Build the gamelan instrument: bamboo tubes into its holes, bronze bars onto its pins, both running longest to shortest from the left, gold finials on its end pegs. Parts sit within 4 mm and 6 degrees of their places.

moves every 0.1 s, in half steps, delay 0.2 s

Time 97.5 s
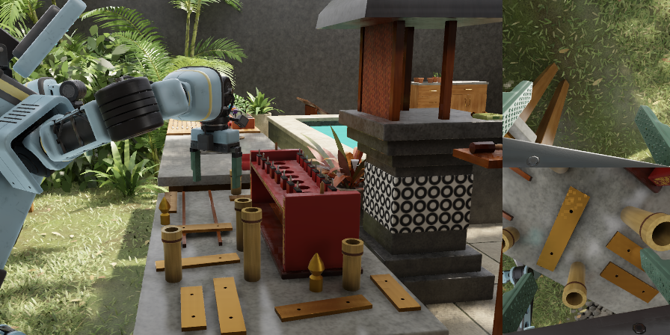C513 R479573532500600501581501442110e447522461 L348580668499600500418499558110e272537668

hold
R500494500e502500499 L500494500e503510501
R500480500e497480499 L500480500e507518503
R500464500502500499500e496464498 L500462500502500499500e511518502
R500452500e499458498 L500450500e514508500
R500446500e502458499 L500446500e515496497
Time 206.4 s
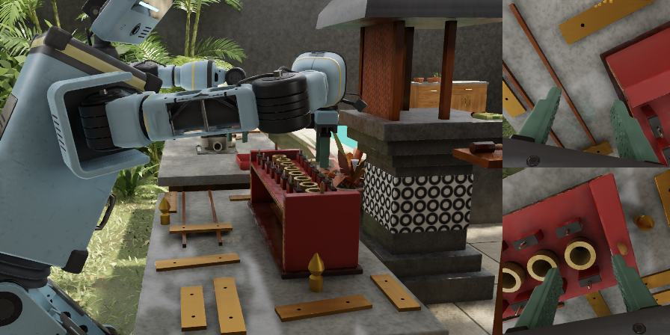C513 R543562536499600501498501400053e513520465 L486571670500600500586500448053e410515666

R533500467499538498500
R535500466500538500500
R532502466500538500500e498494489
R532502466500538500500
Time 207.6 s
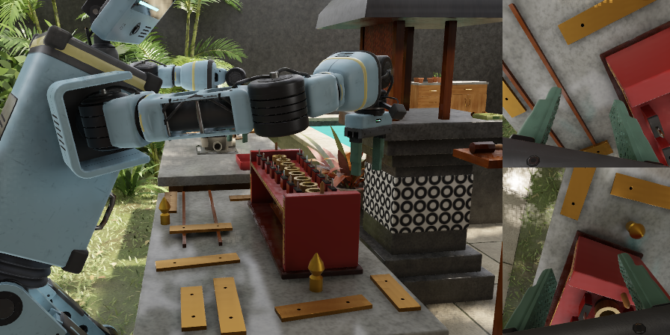C513 R565563513500600500423500436066e511521458 L486571670500600500586500448053e410515666

R528596471500532500500
R525600473500530500500
R522604475500528500500
R523602477499526498500
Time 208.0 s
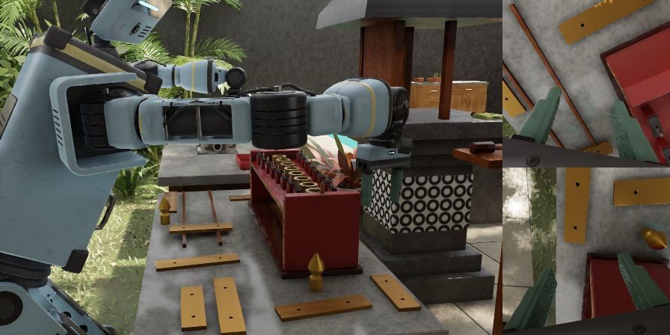C513 R571581506500600501409500459066e511527457 L486571670500600500586500448053e410515666

R523598477499524498500
R520590479500522500500e502534520
R513568486500516500500
R507544493499508498500
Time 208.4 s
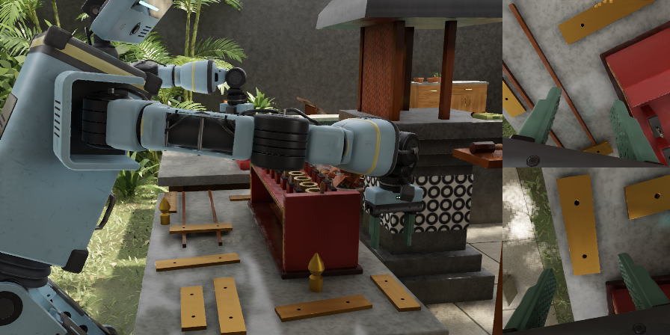C513 R576603500500600500402500478066e511537459 L486571670500600500586500448053e410515666

R503520498
hold
R500500500
hold
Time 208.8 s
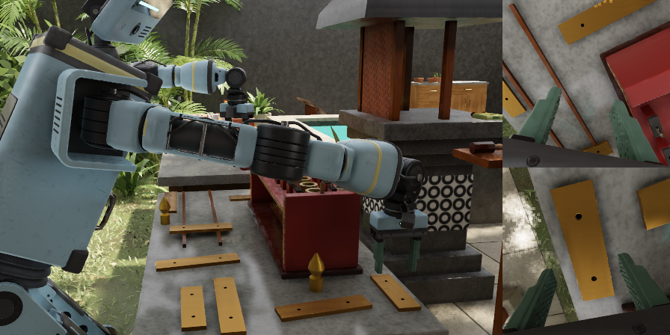C513 R578614498500600500401500486066e512542462 L486571670500600500586500448053e410515666

R500502500
R499514498
R498530497
R497546495
R498554494
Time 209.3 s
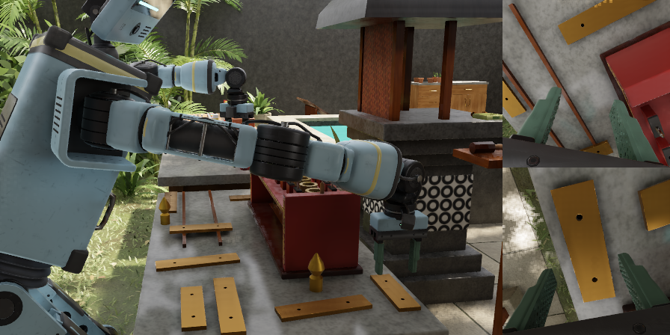C513 R578615498500600500401500486066e512542462 L486571670500600500586500448053e410515666

R499544496
R500528500
R500514500
hold
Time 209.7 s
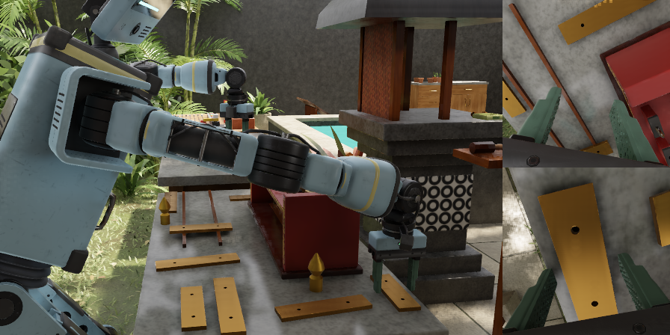C513 R578626497500600500401500486066e511547465 L486571670500600500586500448053e410515666

R500504500501502502460
R498504501501502502460
R499504498500500500460
R497504499500498500460
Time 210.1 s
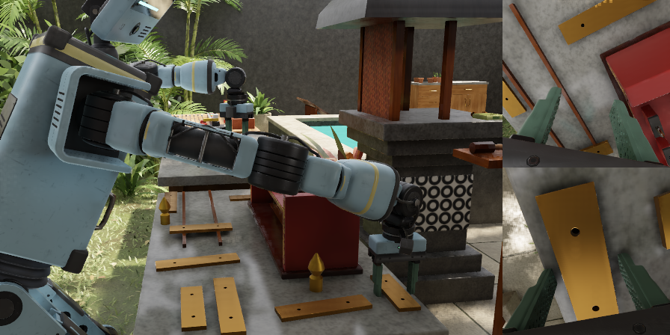C513 R578627497500600500401500486066e511548465 L486571670500600500586500448053e410515666

R499504498500500500490
R499504498500500500490
R500496500500500500490
R498480501500498500500
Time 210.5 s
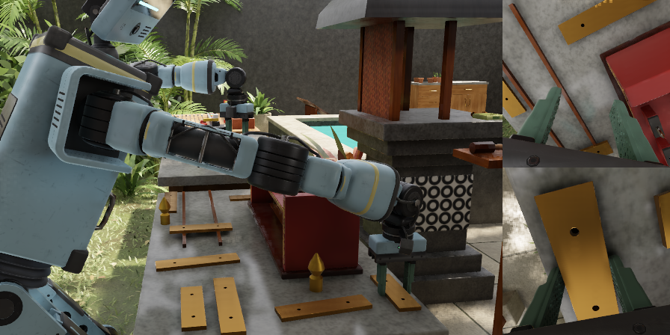C513 R578627497500600500401500486048e511548465 L486571670500600500586500448053e410515666

R502452506500494500500
R506420513500490500500e507458493
R508398519500484500500e507450495
R510390525500480500500e507450503
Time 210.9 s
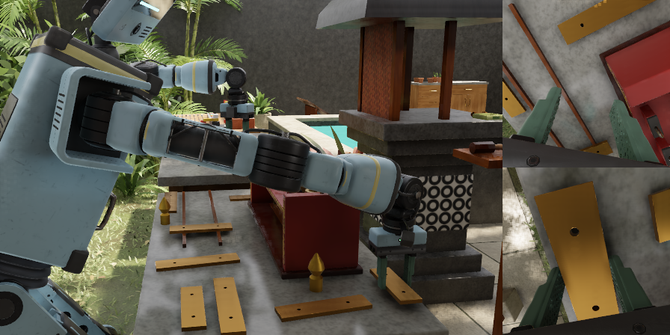C513 R578621498500600500401500483048e511546464 L487571670500600500586500448053e410515666

R511390526500478500500e508452512
R509394528500476500500e507454517
R511392526500476500500e507456524
R511392526500476500500e507454532
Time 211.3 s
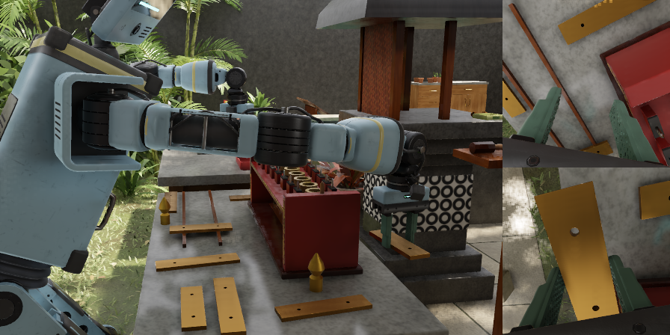C513 R580601502500600500404500470048e513536464 L487571670500600500586500448053e410515666

R508394529500476500500e504454534
R500396532500472500500e499454530
R489408534500468500500e500458524
R478428535500464500500e498468511
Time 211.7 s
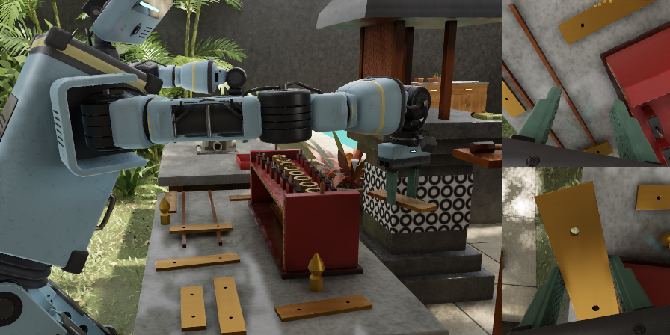C513 R582578508500600500412500453048e514526470 L487571670500600500586500448053e410515666

R467452533500464500500e494480492
R458470534502464499500e496488481
R451490531500464500500e496498476
R448496531500462500500e496498476
